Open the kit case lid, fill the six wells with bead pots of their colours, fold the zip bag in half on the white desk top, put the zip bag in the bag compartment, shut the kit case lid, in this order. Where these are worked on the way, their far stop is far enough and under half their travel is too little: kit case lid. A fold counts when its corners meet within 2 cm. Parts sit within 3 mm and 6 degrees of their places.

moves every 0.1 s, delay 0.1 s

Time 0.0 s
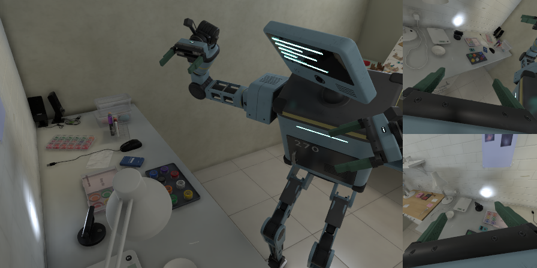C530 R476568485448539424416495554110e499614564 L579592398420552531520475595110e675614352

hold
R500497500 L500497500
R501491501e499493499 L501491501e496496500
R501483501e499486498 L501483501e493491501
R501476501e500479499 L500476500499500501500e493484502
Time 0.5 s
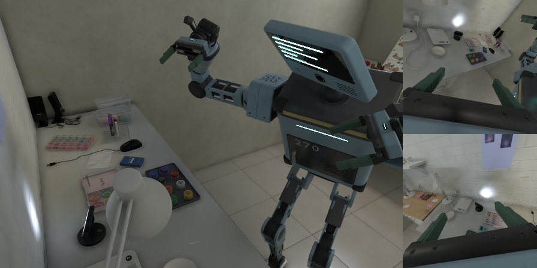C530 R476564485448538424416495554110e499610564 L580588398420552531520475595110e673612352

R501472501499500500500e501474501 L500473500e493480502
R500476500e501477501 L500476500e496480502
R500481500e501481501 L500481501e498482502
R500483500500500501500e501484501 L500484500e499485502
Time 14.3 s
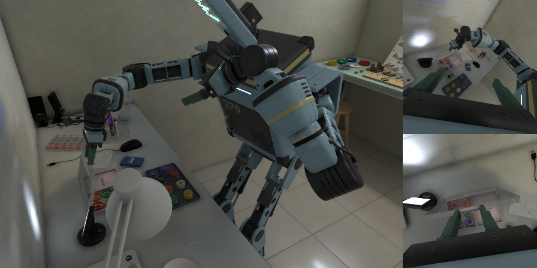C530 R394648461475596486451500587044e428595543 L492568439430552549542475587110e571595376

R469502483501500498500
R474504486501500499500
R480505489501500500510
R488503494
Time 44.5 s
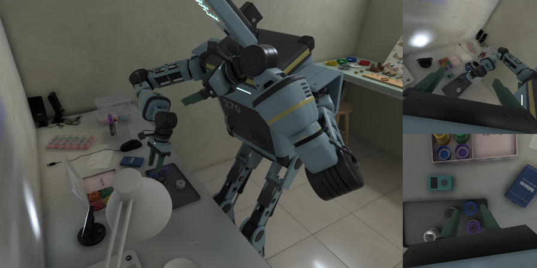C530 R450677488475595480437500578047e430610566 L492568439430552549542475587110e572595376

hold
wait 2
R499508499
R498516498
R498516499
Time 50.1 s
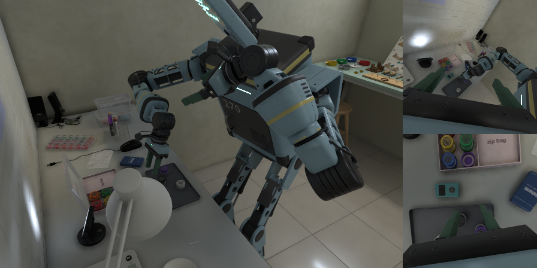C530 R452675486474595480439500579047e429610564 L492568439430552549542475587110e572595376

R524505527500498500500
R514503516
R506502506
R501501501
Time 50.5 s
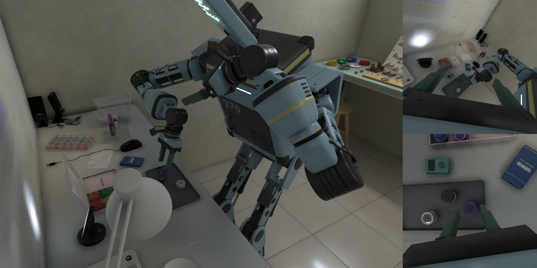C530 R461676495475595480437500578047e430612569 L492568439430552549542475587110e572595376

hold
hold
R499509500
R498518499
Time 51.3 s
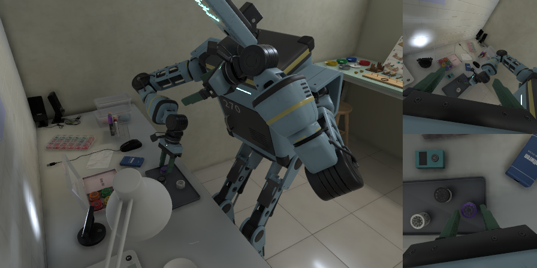C530 R461684495475595480437500578047e432615569 L492568439430552549542475587110e572595376

hold
R500500500500500500482
hold
hold
hold
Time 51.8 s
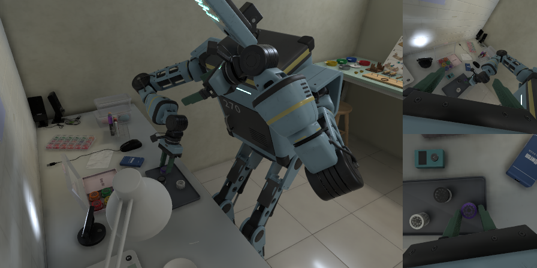C530 R461684495475595480437500577033e432615569 L492568439430552549542475587110e572595376

hold
hold
R498484498500501500500e496490498
R493470495e494482497
R479473485500502500500e494481495
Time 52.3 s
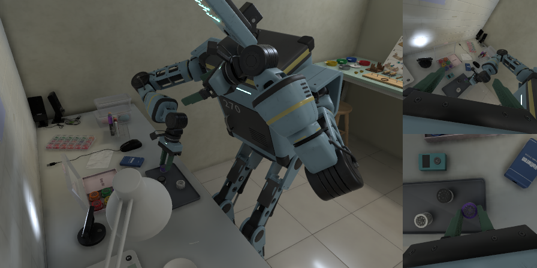C530 R460679495475595480437500578033e431614569 L492568439430552549542475587110e572595376

R466484475500503500500
R458493470501503500500
R457499470500502500500
R458502470499502500500e498496484
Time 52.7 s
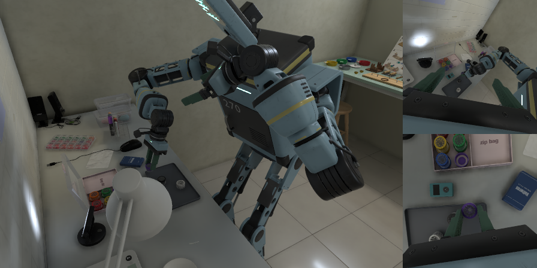C530 R444673484475595482440499580033e429608565 L492569439430552549542475587110e572595376

R459504471499503500500e498497480
R463506474500503500500e499498481
R470506479500502500500
R482503487
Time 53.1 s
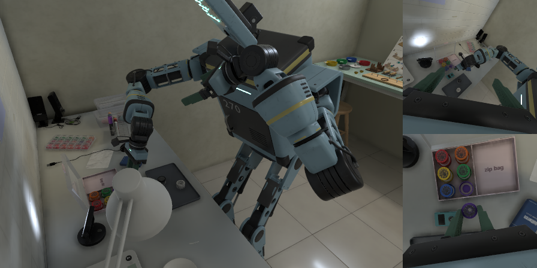C530 R427675472474595483444500583033e428606557 L492568439430552549542475587110e572595376

R494502496
hold
hold
hold
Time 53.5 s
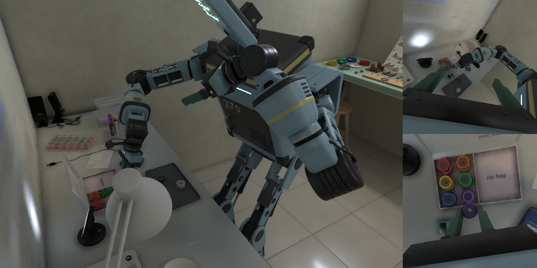C530 R424676470474595482444500583033e428607554 L492568439430552549542475587110e572595376

R500500500
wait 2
R491502494
R482505488
R484511488
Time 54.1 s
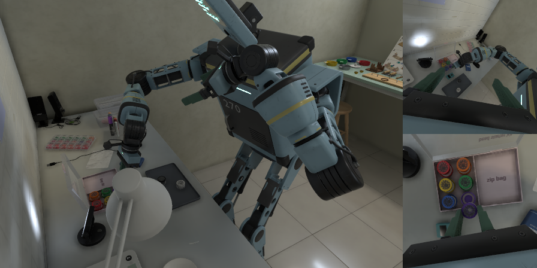C530 R420677467474595483444500583033e429607552 L492568439430552549542475587110e572595376

R490515492
R495513497
R499508500
R500506500
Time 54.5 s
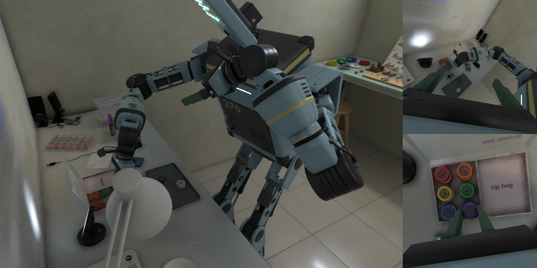C530 R418682465474595482444500583033e430610549 L492568439430552549542475587110e572595376

R500506500500500501510
R500505500500500500508
hold
R500500500
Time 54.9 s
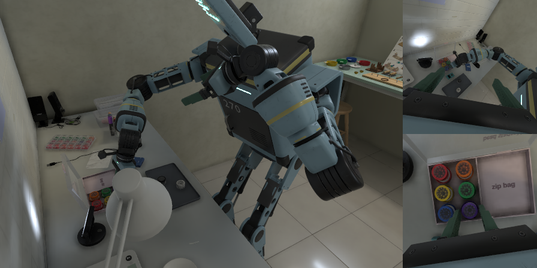C530 R417684465474595482444500583041e430611549 L492568439430552549542475587110e572595376

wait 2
R499485503500501500507
R496472508500502500500
R488475522500505499500
R481487537501508497500e496487531
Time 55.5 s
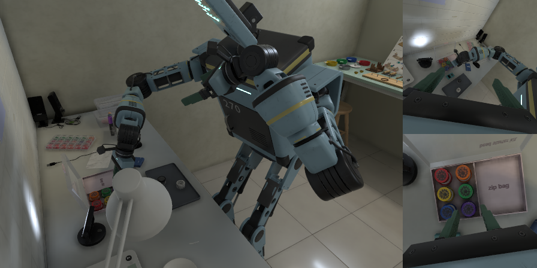C530 R416676468474595483446500584048e428607554 L492568439430552549542475587110e572595376

R476493544501509497500
R476496544501510497500
R477500544502510496500
R477500544502510496500
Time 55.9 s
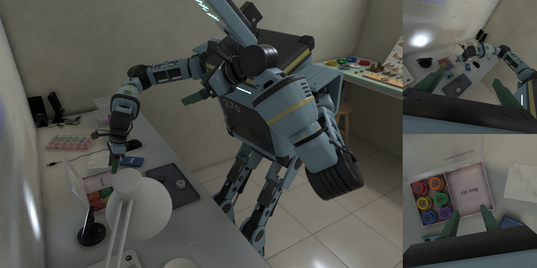C530 R407674484476596487457501590048e428604566 L492569439430552549542475587110e572595376

R477501545501510497500
R477503545501510497500
R477504544502510497500e505493524
R477504542502510497500
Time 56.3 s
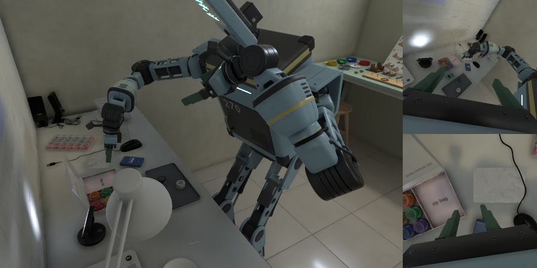C530 R397674504479598493471501596048e430602580 L492568439430552549542475587110e572595376

R480504537501509497500
R484504531501507498500
R491503519501504499500
R496501507
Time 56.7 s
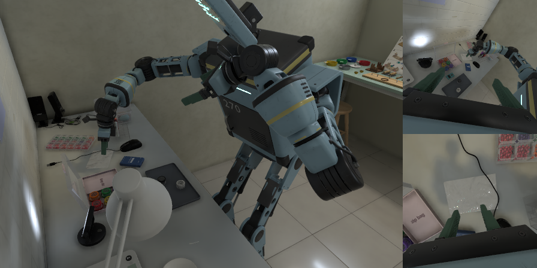C530 R388676521483598497484500599048e433600588 L492568439430552549542475587110e572595376

hold
hold
hold
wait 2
R497505498500501497500
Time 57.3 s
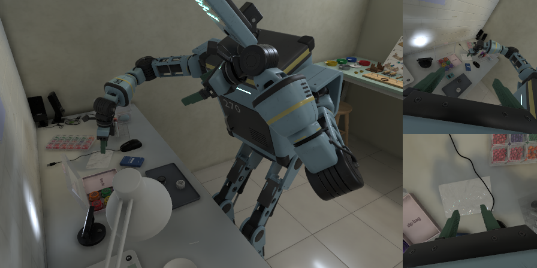C530 R387676523483599498486500599048e433600588 L492568439430552549542475587110e572595376

R493511496500502493500
R491514495501503491500
R491514495501503491500
R492515496501503492500
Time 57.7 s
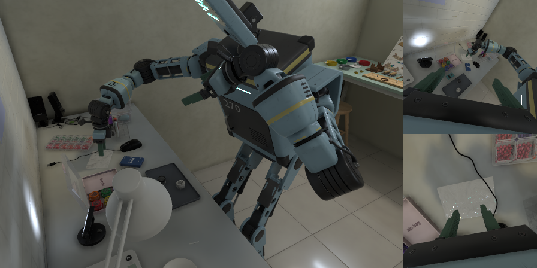C530 R385680521492600499488500599048e431602582 L492568439430552549542475587110e572595376

R494516497501502495500
R496514498
R498510499
R500505500500500500500
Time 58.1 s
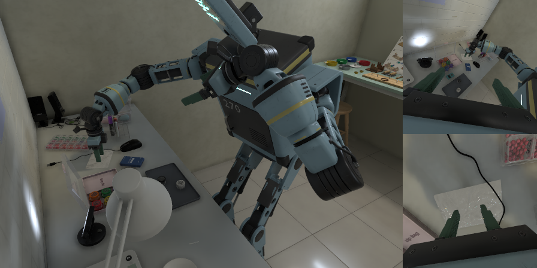C530 R382687520500600500491500600048e430606574 L492569439430552549542475587110e572595376

R500501500
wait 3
R500502500
R500502500500500500496
hold
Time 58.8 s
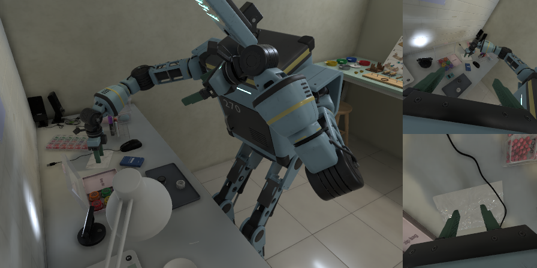C530 R382688519500600500491500600047e430607574 L492568439430552549542475587110e572595376

hold
R500502501501500500497
hold
hold
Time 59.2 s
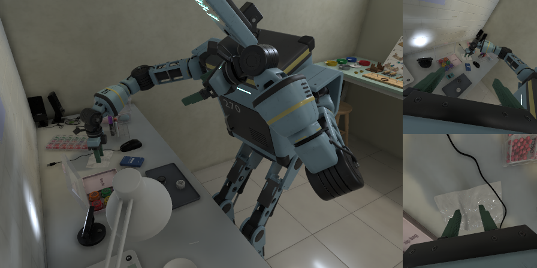C530 R382688519500600500491500600041e430607574 L492568439430552549542475587110e572595376

R500502501500500500497
hold
hold
hold
R500502500501500500496
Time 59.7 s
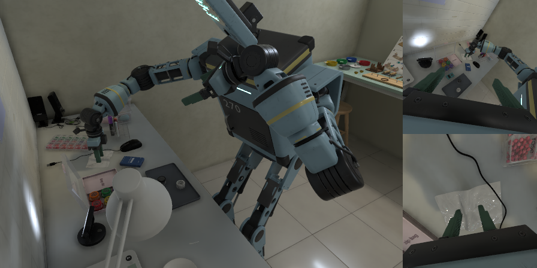C530 R382688519500600499491501600038e430607574 L492568439430552549542475587110e572595376

hold
R500502501500500500500
hold
R500502501500500500495
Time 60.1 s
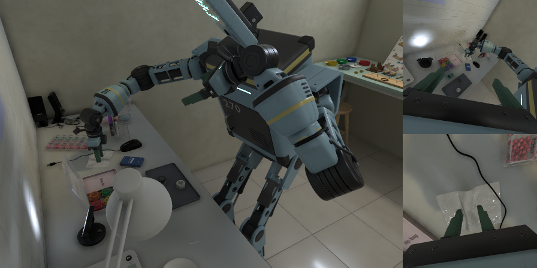C530 R382688520500600500492500600035e430607574 L492568439430552549542475587110e572595376

hold
hold
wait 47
R500502500501500500495
hold
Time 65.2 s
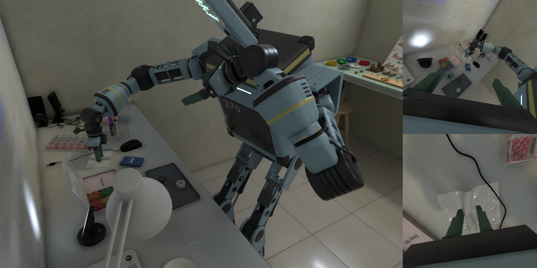C530 R382688520500600500492500600030e430607574 L492568439430552549542475587110e572595376

hold
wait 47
R500500501
R500496501
R500494500500500500490
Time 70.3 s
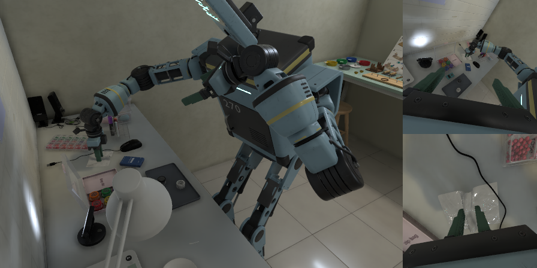C530 R382688520500600500492500600025e430607574 L492569439430552549542475587110e572595376

R500496500500500500489
hold
hold
R500500500
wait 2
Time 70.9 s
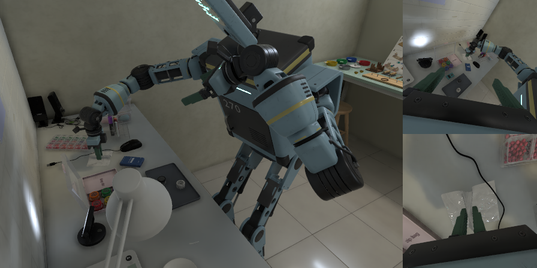C530 R382686520500600500492500600014e430606574 L492568439430552549542475587110e572595376

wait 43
R500500500500500500496
hold
R500500500500500500497
hold
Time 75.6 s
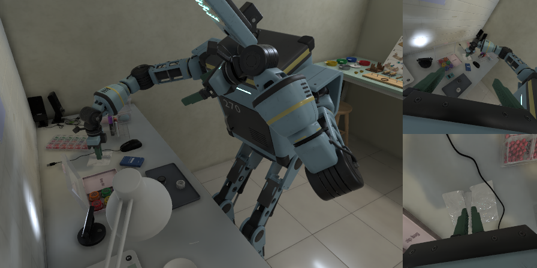C530 R382686520500600500492500600004e430606574 L492568439430552549542475587110e572595376

R500495500500500500506
R500486500
R500479500
R500478500
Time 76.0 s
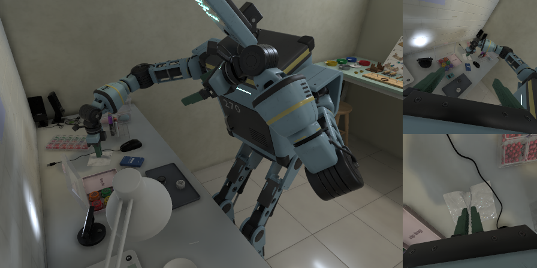C530 R382682520500600500492500600008e430605575 L492568439430552549542475587110e572595376

R500483500
hold
R500499500
R500501500500500500492
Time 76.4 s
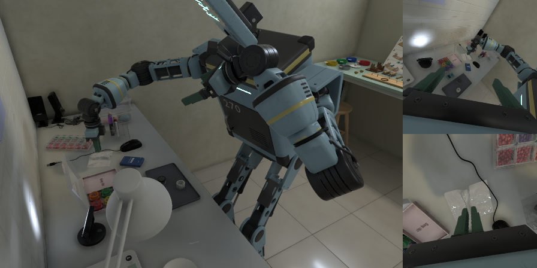C530 R382676520500600500492500600008e430602577 L492568439430552549542475587110e572595376

hold
hold
hold
R500499500
R500492501505498501500
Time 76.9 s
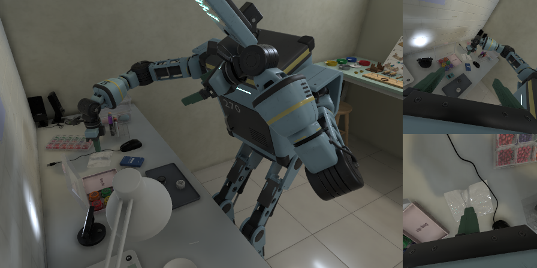C530 R382676520500600500492500600000e430602577 L492568439430552549542475587110e572595376

R500486502510496501500
R500488502514495501500e495492482
R499494504516494502500e495493479
R498496504517493503500
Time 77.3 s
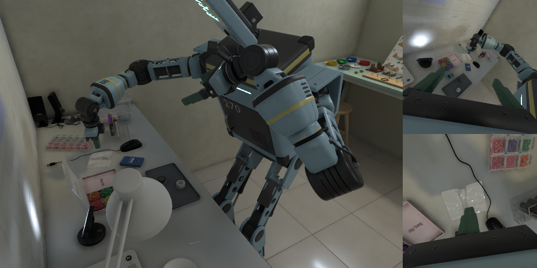C530 R382672521497598519484480597000e428599570 L492568439430552549542475587110e572595376

R499496504517493504500
R499497503517493504500
R499497503517493504500
R498497503517494505500
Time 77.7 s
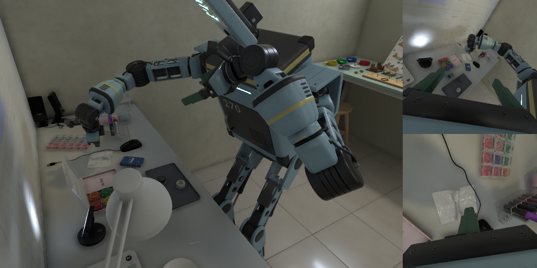C530 R381671523488589543476455586000e427599561 L492568439430552549542475587110e572595376

R498497503517494505500
R498497503517493505500
R498497503516493506500
R498498503516494507500
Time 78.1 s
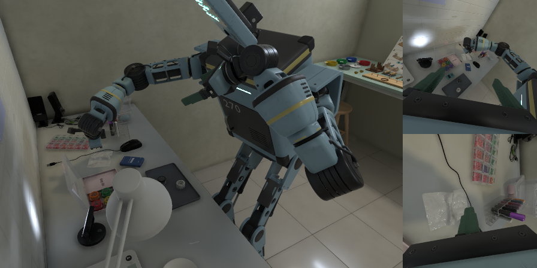C530 R380670524477576560473435571000e427599555 L492568439430552549542475587110e572595376

R498498502516494507500
R498498502516493507500
R497498502516493508500
R497498502514494508500
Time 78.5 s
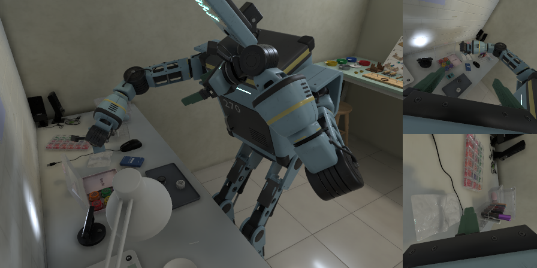C530 R379669525461554575476416548000e428602546 L492568439430552549542475587110e572595376

R498498501512495506500
R499499501507497504500
hold
hold
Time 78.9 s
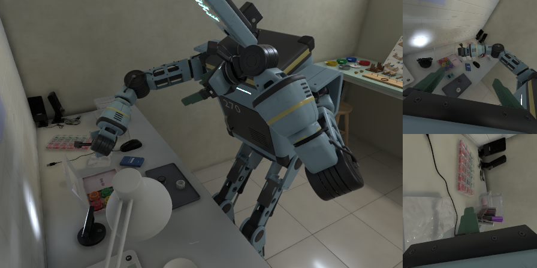C530 R378668526454542578479409537000e429604543 L492568439430552549542475587110e572595376

hold
hold
R502502500495501499536
R504504499489503498500
R504505500485504497500
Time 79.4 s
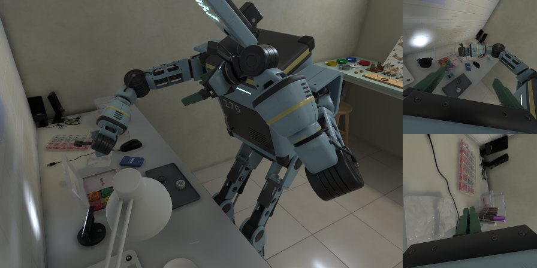C530 R379669526456547576479412542011e429603544 L492568439430552549542475587110e572595376

R504506499483504497500
R505505499483504497500
R505505498483504496500
R505505498483505497500
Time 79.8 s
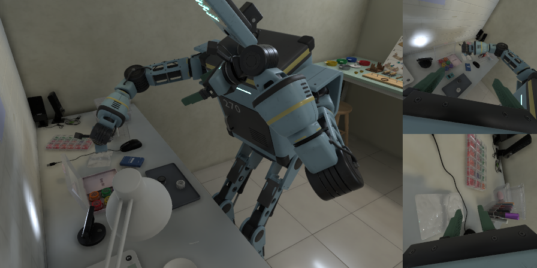C530 R381671525464569563478429566036e427601555 L492568439430552549542475587110e572595376

R505505498483505497500
R505505498483504497500
R505505498482504497500
R505505497482504497500
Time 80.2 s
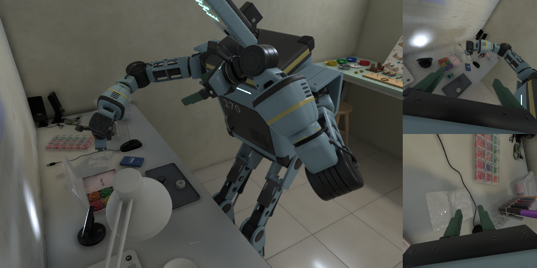C530 R383673524470583547481447582036e427600563 L492568439430552549542475587110e572595376

R505504497483504497500
R505503497483504496500e503496523
R505503497483505496500
R505503497483505497500
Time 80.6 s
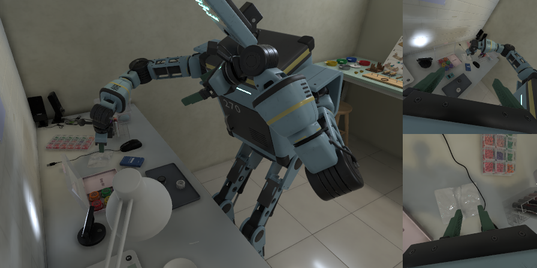C530 R386674522477594525484471595036e428599574 L492569439430552549542475587110e572595376

R505503497483504497500
R504502497484503497500
R503501497487503498500
R502501499493502499500
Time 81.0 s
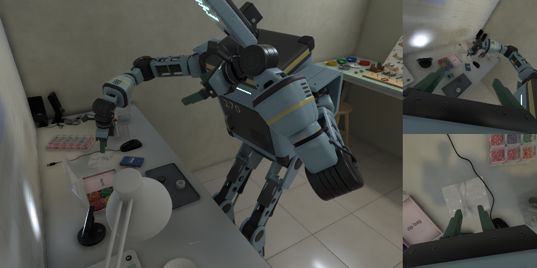C530 R388675521482598502490496599036e431599584 L492568439430552549542475587110e572595376

hold
R500501500
R500501500500500500500
hold
